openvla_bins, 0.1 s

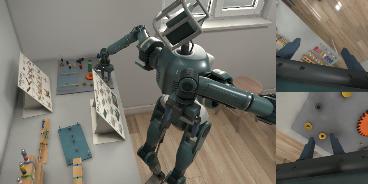R -238 -105 1884, -2 78 63, -90 -29 33, 40. L 158 125 940, -2 78 63, 71 45 -54, 110. Base. Camera 1932, 2 -78 -63

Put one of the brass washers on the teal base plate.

128 132 131 128 128 128 93 128 128 128 128 128 128 255 128 128 128
